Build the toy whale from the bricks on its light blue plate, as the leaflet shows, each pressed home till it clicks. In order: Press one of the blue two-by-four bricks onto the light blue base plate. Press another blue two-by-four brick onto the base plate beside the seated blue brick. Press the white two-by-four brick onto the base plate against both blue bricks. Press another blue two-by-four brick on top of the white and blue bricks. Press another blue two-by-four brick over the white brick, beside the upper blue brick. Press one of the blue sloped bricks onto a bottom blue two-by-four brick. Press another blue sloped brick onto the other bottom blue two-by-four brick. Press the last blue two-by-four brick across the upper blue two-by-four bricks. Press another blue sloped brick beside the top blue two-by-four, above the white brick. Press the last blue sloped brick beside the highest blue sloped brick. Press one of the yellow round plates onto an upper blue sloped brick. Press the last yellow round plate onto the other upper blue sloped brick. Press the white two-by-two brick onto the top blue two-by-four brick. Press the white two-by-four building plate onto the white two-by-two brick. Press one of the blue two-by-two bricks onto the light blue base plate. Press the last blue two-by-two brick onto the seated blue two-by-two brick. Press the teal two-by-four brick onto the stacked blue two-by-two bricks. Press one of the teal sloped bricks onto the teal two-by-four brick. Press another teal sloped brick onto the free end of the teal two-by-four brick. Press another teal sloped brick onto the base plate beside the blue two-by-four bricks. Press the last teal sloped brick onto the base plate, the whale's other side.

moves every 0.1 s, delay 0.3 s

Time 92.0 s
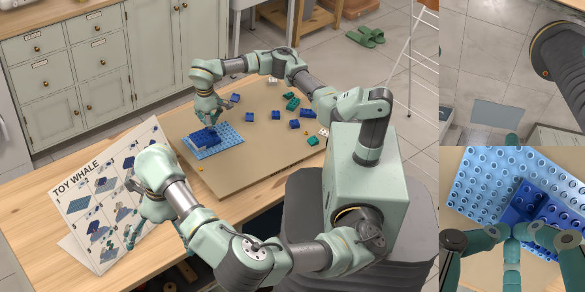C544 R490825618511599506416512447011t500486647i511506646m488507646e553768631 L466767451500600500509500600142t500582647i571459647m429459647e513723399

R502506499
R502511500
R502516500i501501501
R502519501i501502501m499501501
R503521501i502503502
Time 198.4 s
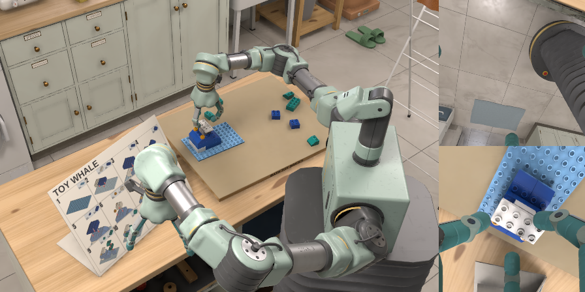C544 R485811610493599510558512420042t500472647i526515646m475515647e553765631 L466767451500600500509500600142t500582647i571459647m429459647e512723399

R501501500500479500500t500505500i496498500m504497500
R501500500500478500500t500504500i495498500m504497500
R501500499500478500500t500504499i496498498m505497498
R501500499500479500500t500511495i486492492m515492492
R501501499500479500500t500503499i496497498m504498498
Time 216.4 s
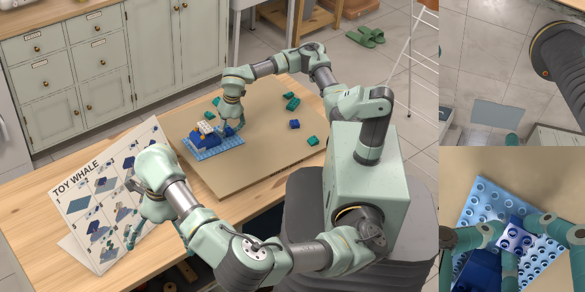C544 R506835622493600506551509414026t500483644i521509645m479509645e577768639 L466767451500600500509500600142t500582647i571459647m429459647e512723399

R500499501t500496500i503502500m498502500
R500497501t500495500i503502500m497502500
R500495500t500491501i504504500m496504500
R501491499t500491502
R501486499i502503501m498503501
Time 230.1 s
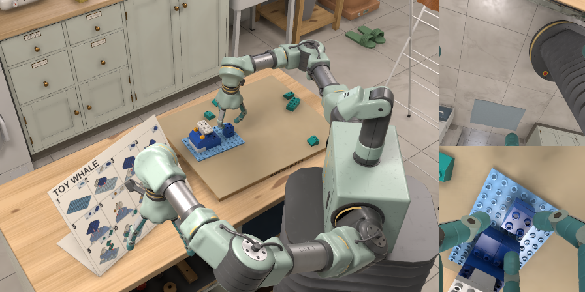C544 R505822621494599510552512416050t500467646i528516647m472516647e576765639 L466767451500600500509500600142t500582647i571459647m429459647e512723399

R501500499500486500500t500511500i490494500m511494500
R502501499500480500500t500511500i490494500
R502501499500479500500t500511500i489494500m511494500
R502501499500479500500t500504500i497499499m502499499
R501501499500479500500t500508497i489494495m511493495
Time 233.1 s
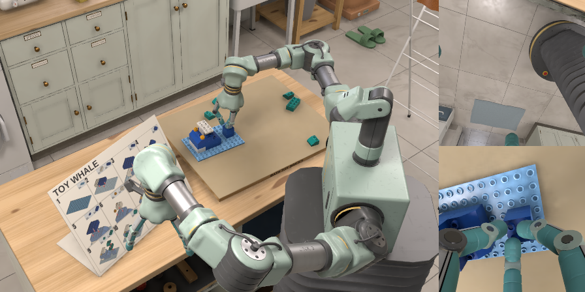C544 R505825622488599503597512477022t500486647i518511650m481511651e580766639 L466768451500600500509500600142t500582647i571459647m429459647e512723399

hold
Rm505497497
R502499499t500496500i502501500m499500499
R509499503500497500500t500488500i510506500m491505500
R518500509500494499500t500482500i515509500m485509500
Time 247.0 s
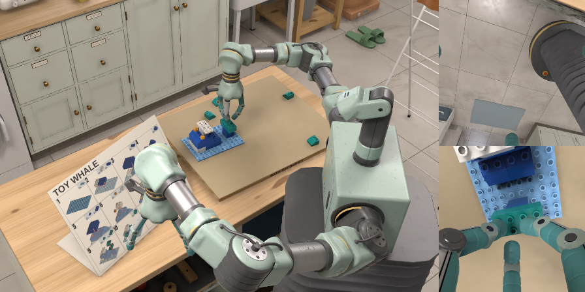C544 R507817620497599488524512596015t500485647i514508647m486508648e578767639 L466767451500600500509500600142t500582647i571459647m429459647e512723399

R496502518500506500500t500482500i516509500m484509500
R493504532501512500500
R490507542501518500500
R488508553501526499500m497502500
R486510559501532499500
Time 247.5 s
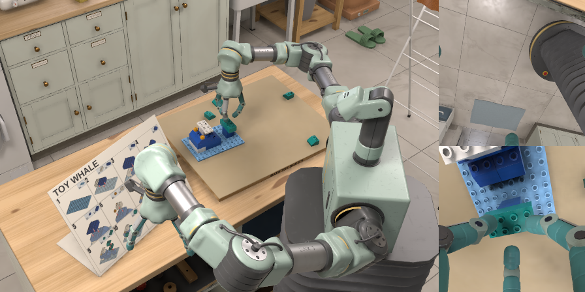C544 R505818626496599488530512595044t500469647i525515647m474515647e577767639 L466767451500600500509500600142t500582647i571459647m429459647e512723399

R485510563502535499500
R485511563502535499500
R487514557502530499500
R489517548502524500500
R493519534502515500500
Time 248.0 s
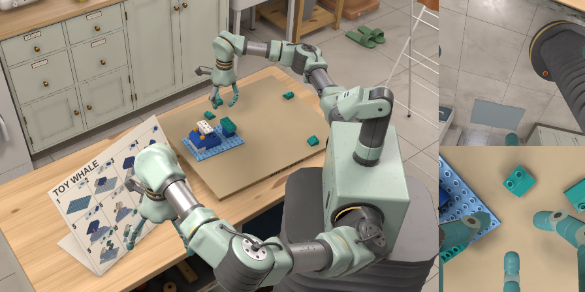C544 R498824655494599492572510568050t500467647i529516647m472516647e570769637 L466767451500600500509500600142t500582647i571459647m429459647e512723399

R496517521502509500500
R498511509
hold
hold
hold
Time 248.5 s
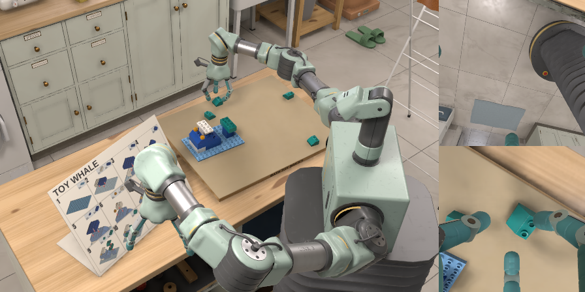C544 R495831667493600495584508553050t500467647i529516647m472516647e560772634 L466767451500600500509500600142t500582647i571459647m429459647e513723399

hold
hold
R501504499
R501511499
R502515499
R501513499
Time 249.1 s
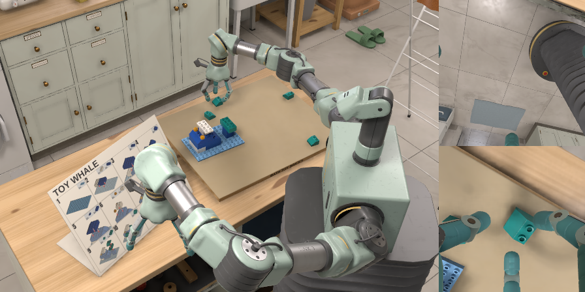C544 R495832667493600495584508553050t500467647i529516647m472516647e560773634 L466767451500600500509500600142t500582647i571459647m429459647e513723399

R502507499
R501502498
R501499498500500501500
hold
hold
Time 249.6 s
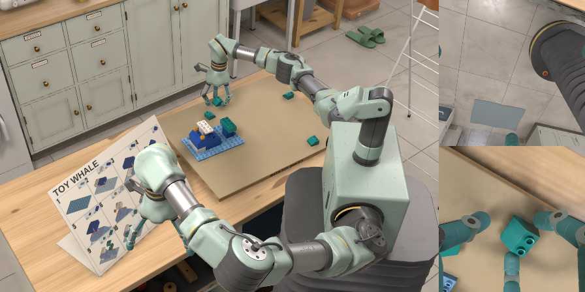C544 R495837667493600495584508553050t500467647i529516647m472516647e560775633 L466767451500600500509500600142t500582647i571459647m429459647e513723399

Rt500505500i496498500m504498500
Rt500506500i495497500m505497500
R502498499500500501500t500505499i494496498m506496498
Rt500503500i497498500m503498500
R502498498499500501500t500505500i496498500m504498500
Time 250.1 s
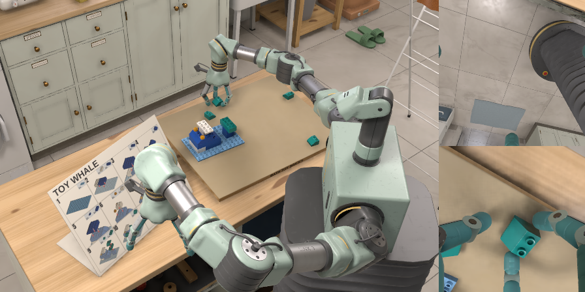C544 R495837667492600495584509553041t500472647i525514647m475514647e560775634 L466767451500600500509500600142t500582647i571459647m429459647e513723399

hold
Rt500501499i498500499m502500499
R501498498501500500500t500503498i493497497m506497497
R501498499501500499500t500507497i488494495m511494495
R501497499t500509497i486493494m514493494
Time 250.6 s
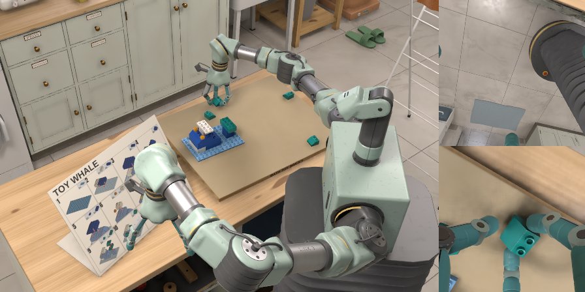C544 R495837667491599494584510553034t500476646i523512647m478512647e561775634 L466767451500600500509500600142t500582647i571459647m429459647e513723399

R501489497
R502480494500502500500m513496495
R505470485501512500500t500500499
R507466476501523499500
R509471466501534499500
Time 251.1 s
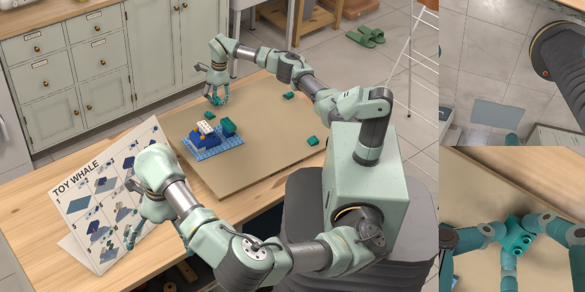C544 R495833667492600495585509552024t500486643i521508645m479507645e561774634 L466767451500600500509500600142t500582647i571459647m429459647e513723399

R509477463500540499500
R509484462500544499500
R508487464499545499500
R508488465499545499500
R508489465499544499500
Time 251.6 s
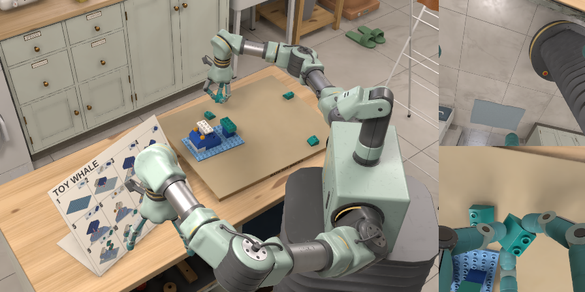C544 R498824654492600500599507508024t500485642i521508645m479507645e571771637 L466767451500600500509500600142t500582647i571459647m429459647e513723399

R509488465499544499500
R509488464499544499500
R510489461499543499500
R510492459499540499500
R508497463499530499500
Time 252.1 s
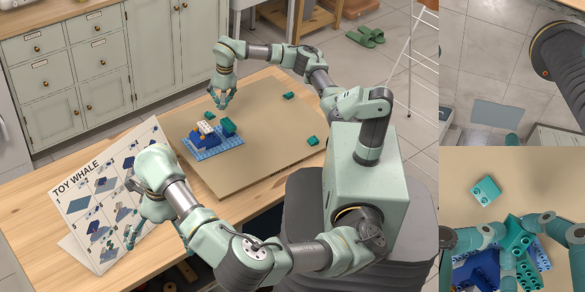C544 R502818638495600504579506438024t500485642i521508645m479507645e574770638 L466767451500600500509500600142t500582647i571459647m429459647e512723399

R507502472499519499500
R504503483499509500500
hold
hold
hold
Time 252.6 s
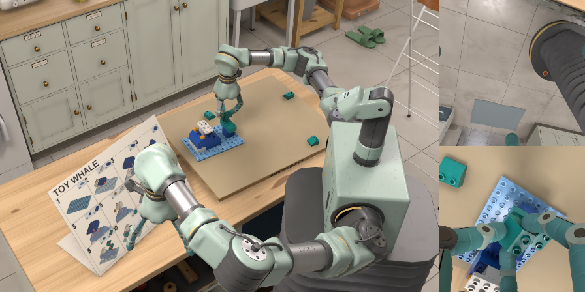C544 R504818625498600504552505415024t500485642i521508645m479507645e574772638 L466767451500600500509500600142t500582647i571459647m429459647e512723399

R501503501498499499500
R500507501497498499500
R500508502
R500504501
R500500499
R500499498
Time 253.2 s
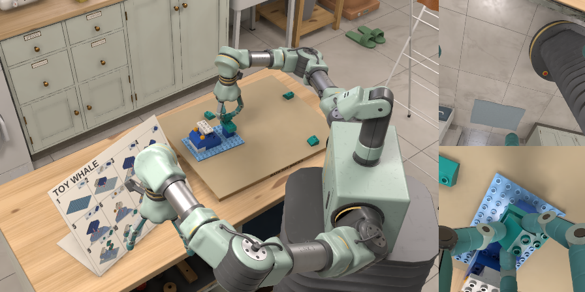C544 R504820625499600501553502415024t500485642i521508645m479507645e574773638 L466767451500600500509500600142t500582647i571459647m429459647e512723399

R501499497
R502500498
hold
R502500500
hold
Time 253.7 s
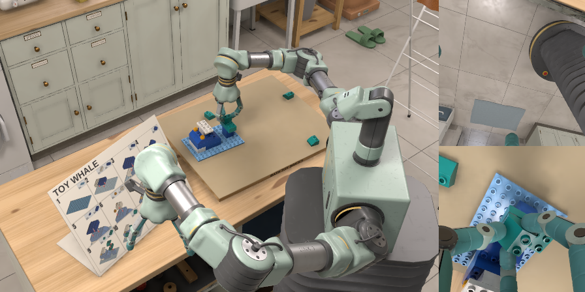C544 R504821625498600501553502415024t500485642i521507645m479507645e574773638 L466767451500600500509500600142t500582647i571459647m429459647e512723399

R501500500
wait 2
R501500500t500499501i490498496m510498496
R500500501t500492503i497502499m503502499
R500499502t500485504i505507501m495507501
R499499502t500484503i508508502m492508502
Ri507509502m493509502
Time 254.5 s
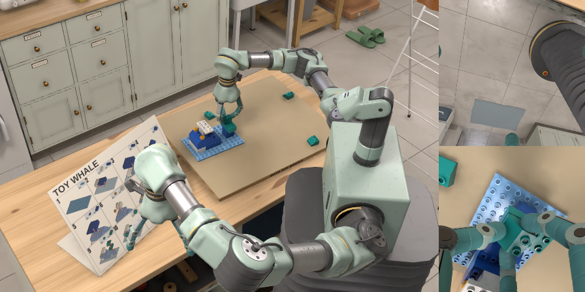C544 R504821625498600501553502415026t500483643i521507645m478507645e574773638 L466767451500600500509500600142t500582647i571459647m429459647e512723399

R500497501i504505501
R501495500i501502500m499502500
R501491500
R501484499502500500500
R501477498503500501500
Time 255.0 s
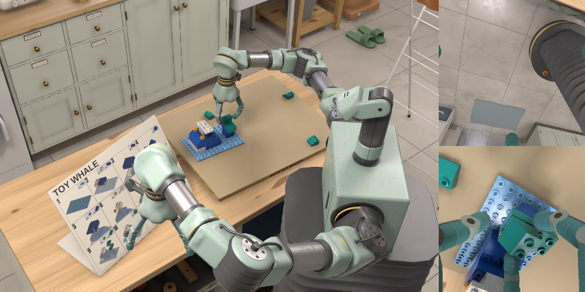C544 R504821626499600501553502415051t500467646i528517647m471517647e573773638 L466767451500600500509500600142t500582647i571459647m429459647e512723399

R503477493506500503500
R506482490508500505500
R506489490
hold
R501498498501500500500
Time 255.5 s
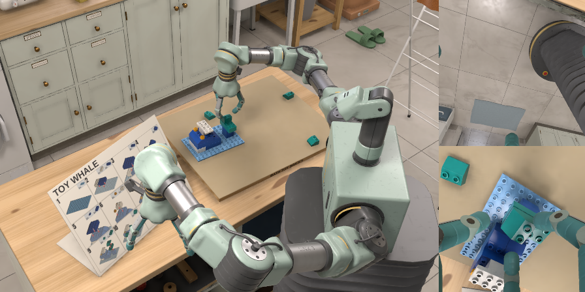C544 R504813625495599508553510416050t500467646i528517647m471516647e574770638 L466767451500600500509500600142t500582647i571459647m429459647e512723399

hold
hold
R501499499t500504500i497498500m504498500
R502500499t500511500i490494500m511494500
R502501499t500511500i490494500
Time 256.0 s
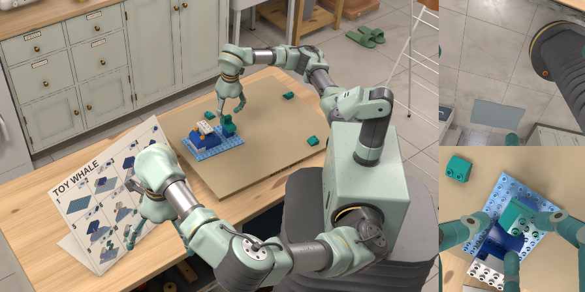C544 R505813624494599510553512416050t500467646i528517647m471516647e574770638 L466767451500600500509500600142t500582647i571459647m429459647e512723399

R501501499t500512500i490494500m511494500
R501501499500501500500t500504500i497498499m503498499
R500501498t500508497i489494495m511494495
R501501498t500503500i497498500m503498500
R501501498t500503501m502499501
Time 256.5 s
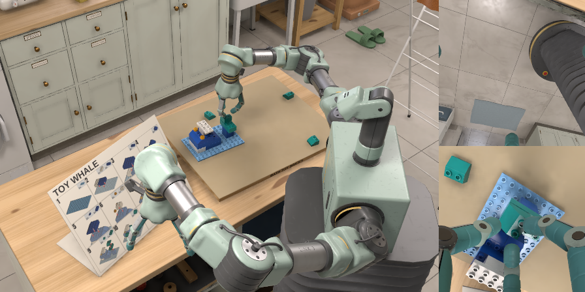C544 R505814624494599510553512416023t500481646i517510647m483510647e574770638 L466767451500600500509500600142t500582647i571459647m429459647e512723399

R501501499t500501501i500500502m500500502
Rt500507497i491494495m510494495
R501501499t500517490i478487485m522487485
R501501499t500502499i497498498m503498498
R501502499t500505498i493497497m507497496
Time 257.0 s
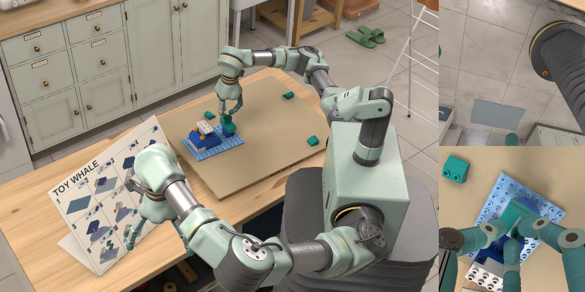C544 R505815624494599510552512416010t500487646i511507645m489506645e574771638 L466767451500600500509500600142t500582647i571459647m429459647e512723399

R501503499t500500501i499501501m501500501
R501504499t500497502i503502502m498502502
R501506499t500495503i505504504m494504504
R501509499
R502514499i505503503m493504503
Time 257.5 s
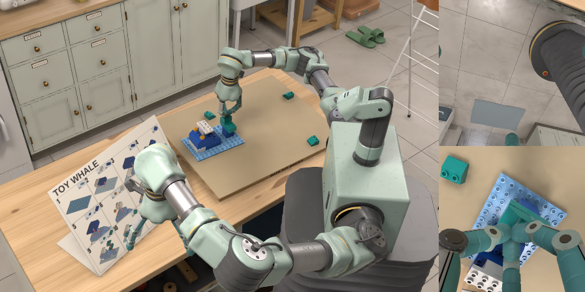C544 R505817624494599510552512415001t500490645i508504644m493503644e574771638 L466767451500600500509500600142t500582647i571459647m429459647e512723399

R501518499i506503503m492504504
R501520500i508505504m490505505
R501519500500500499500i510508507m489508508
R501517501500500499500i511510508m487510509
R501511502i512511509m485512510
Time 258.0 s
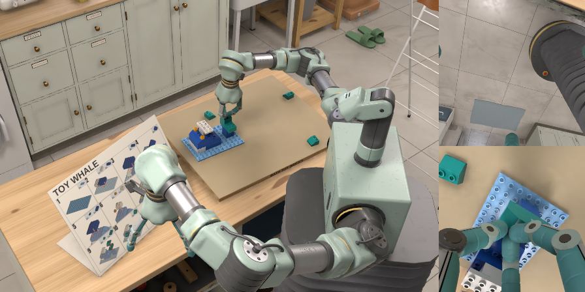C544 R505818624493599511552513415001t500486647i507501641m495501641e575772638 L467767450500600500509500600142t500582647i571459647m429459647e512723399

R501504502i514513510m483513511
R501498501i515514510m481514511
R501492500i517514510m479514511
R502487499i517512508m479513509
R503485498i516510506m482511507
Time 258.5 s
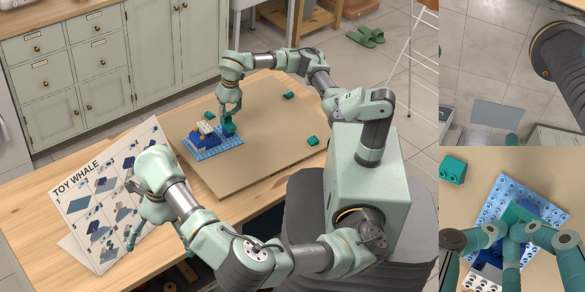C544 R504817624493599511552513415004t500486647i507505644m494505644e575772638 L466768450500600500509500600142t500582647i571459647m429459647e512723399

R503487498i506503502m501499499
Ri493494496m511492495
Ri490492495m512491494
Ri491493495m508495496
Rm504498498
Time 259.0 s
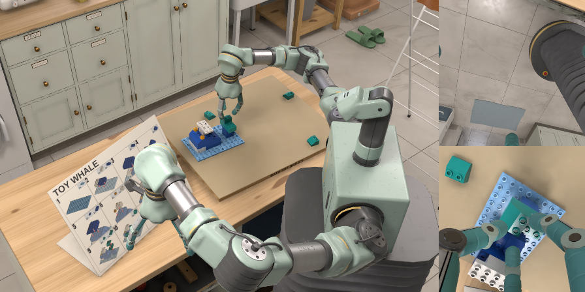C544 R505813624494599510552512415022t500486647i519512650m482511649e574770638 L466767451500600500509500600142t500582647i571459647m429459647e512723399

R502499500t500496500i501500499m498501499
R507499505t500488500i510506500m490506500
R515500513t500482500i516509500m484509500
R527502523500499500500
R536503532500498500500
